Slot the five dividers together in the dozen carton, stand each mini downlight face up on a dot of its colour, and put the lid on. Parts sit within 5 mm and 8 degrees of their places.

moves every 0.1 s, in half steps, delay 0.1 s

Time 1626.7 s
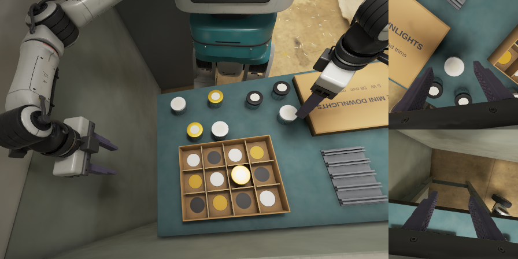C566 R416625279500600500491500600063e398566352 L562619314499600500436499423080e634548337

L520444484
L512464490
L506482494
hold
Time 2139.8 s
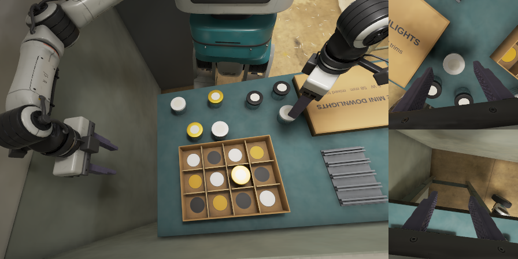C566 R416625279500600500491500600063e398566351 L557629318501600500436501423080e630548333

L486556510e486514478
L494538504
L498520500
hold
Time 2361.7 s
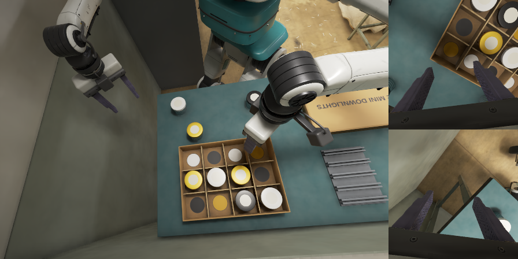C566 R414629336500600500582500557080e419567411 L521625292500600501426500432080e595566304

B484501443
L502500500 B486501451
B489501460
R500500498 L502500498 B492500470
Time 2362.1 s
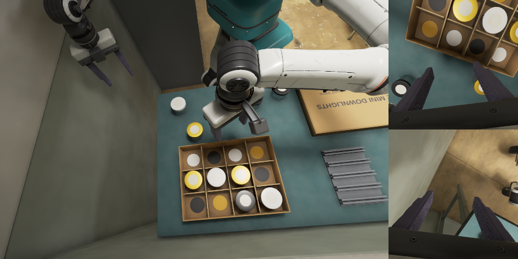C566 R406629362500600500591500542080e424567435 L503625300500600500415500447080e578566299

B494500481
R500500498 B497500492
R502500498 L502500500 B495500502
B486500511
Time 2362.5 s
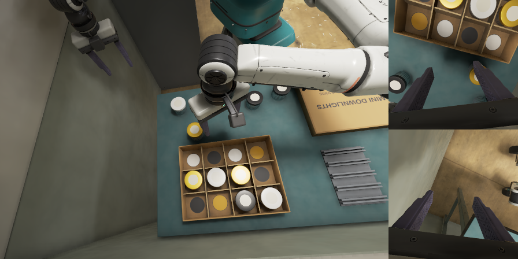C566 R404629371500600500593500536080e427567443 L498625303500600500412500452080e572566298

B474500520
B462499528
R504496500 L504500500 B453498536
L504500500 B445498541
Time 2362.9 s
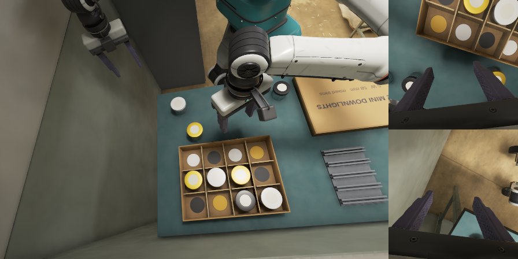C566 R416629369500600500591500541080e436567441 L514625306500600501415500447080e588566305

R502498498 B440498545
B436497548
B435497549
B436497548
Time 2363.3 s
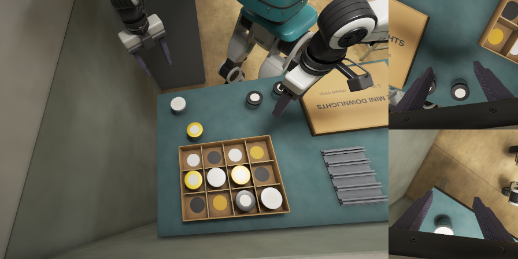C566 R448629367500600500585500553080e458567441 L553625318500600501423500436080e628566327

B440497546
B446497542
B454498536
R498502500 B463499528
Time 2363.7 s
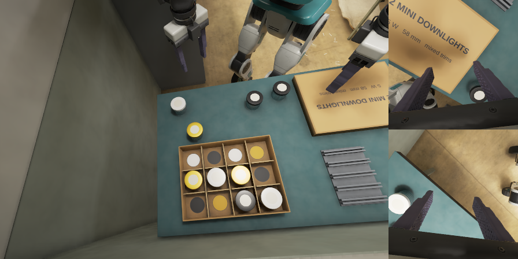C566 R481629370500600500577500564080e480567445 L592625337499600500433500426080e664566356

R498502500 B473500520
B485500512
R496502500 L496500498500500498500 B497500506
B509500507
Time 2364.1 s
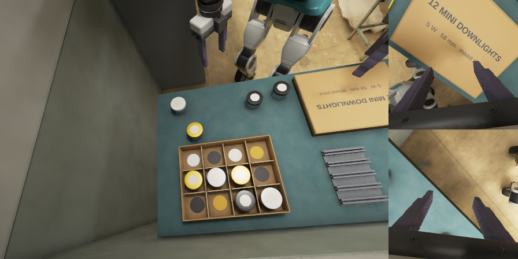C566 R496629373499600500572501569080e490567448 L609625347499600500438500422080e680566371

B521500515
L500502498 B532501525
B542502533
R502502496 L502502498 B550502540
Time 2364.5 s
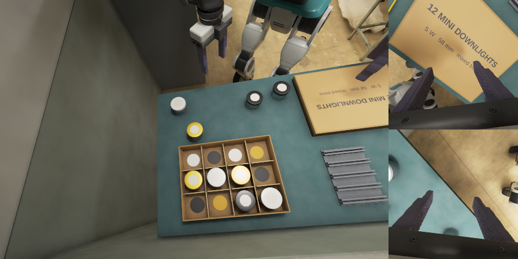C566 R496629363500600500569500572080e486567437 L609625341500600500441500419080e679566368

B556502545
B561502549
B564503551
L500502500 B564503551
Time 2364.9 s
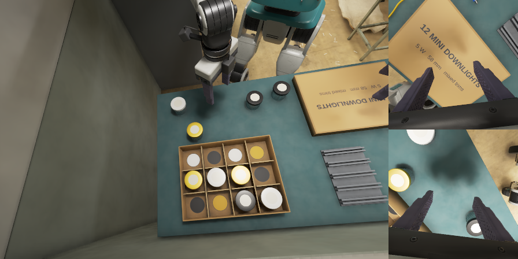C566 R499629330500600500559500581080e479567403 L614625325500600500453500412080e679566361

B562503549
B558503546
B552503542
B543502535
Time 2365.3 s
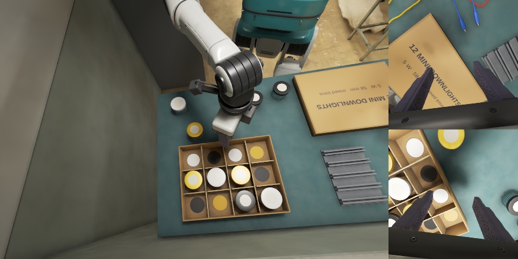C566 R507629295500600500546500589080e477567364 L622625307500600500467500406080e681566353

R500498502 B533501527
B523500518
R498498502 L498498502 B512500509
L498498500
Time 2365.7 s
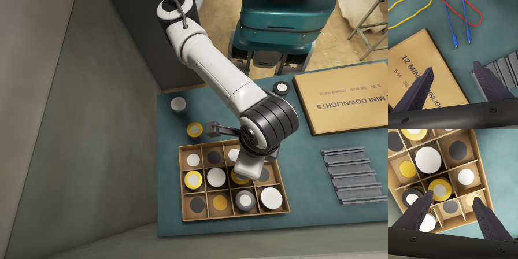C566 R514629275500600500538500593080e478567341 L628625297500600500475500403080e683566348

hold
hold
hold
hold
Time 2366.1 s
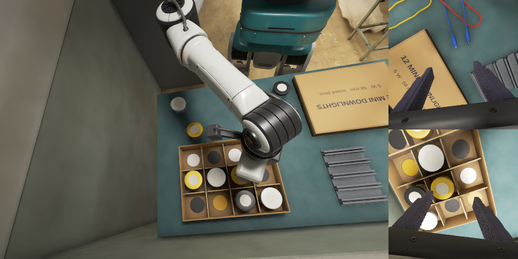C566 R515629275500600500537500593080e478567340 L628625297500600500475500403080e683566348

hold
R500500502 L502500502
R506500510500502500500 L518502504
R512502520500504500500 L538502509
R521502534500506500500 L564504515500502500500
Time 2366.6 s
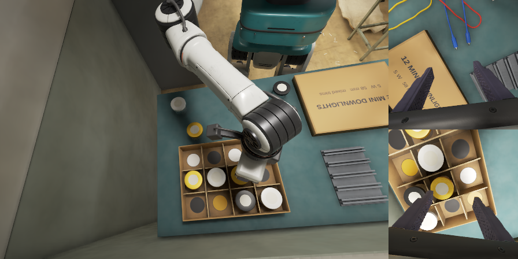C566 R515629275500600500538500592080e477567340 L630625297500600500475500403080e683566349

R527502546500510500500 L586506520
R533502559500512500500 L604508524500502500500
R539504567502514500500 L614508526500504500500
R543504573502514500500 L619508528
